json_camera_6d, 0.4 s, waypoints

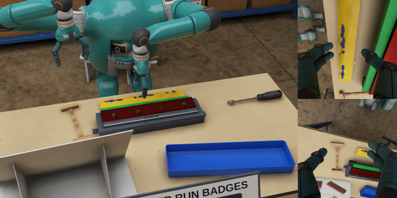R -298 -156 1518, 2 78 63, 86 -33 39, 90, tips 0 -54 145, 12 53 146, -12 53 146. L -27 -42 1577, 1 78 63, 22 61 -76, 61, tips 0 40 145, 12 -39 146, -12 -39 146. Base. Camera 1021, -1 -78 -63
{"right": {"position": [-0.298, -0.156, 1.518], "rotation": [-0.511, -0.532, 0.675, 0.859, -0.333, 0.388], "gripper": 0.090, "thumb": [0.000, -0.054, 0.145], "index": [0.012, 0.053, 0.146], "middle": [-0.012, 0.053, 0.146]}, "left": {"position": [-0.027, -0.042, 1.577], "rotation": [0.976, -0.146, 0.162, 0.217, 0.610, -0.762], "gripper": 0.061, "thumb": [0.000, 0.040, 0.145], "index": [0.012, -0.039, 0.146], "middle": [-0.012, -0.039, 0.146]}, "base": [0.000, 0.000, 0.000]}

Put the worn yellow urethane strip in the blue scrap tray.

{"right": {"position": [-0.298, -0.155, 1.519], "rotation": [-0.509, -0.534, 0.675, 0.860, -0.334, 0.384], "gripper": 0.090, "thumb": [0.000, -0.054, 0.145], "index": [0.012, 0.053, 0.146], "middle": [-0.012, 0.053, 0.146]}, "left": {"position": [-0.028, -0.022, 1.594], "rotation": [0.974, -0.147, 0.170, 0.225, 0.624, -0.749], "gripper": 0.062, "thumb": [0.000, 0.040, 0.145], "index": [0.012, -0.039, 0.146], "middle": [-0.012, -0.039, 0.146]}, "base": [0.000, 0.000, 0.000]}
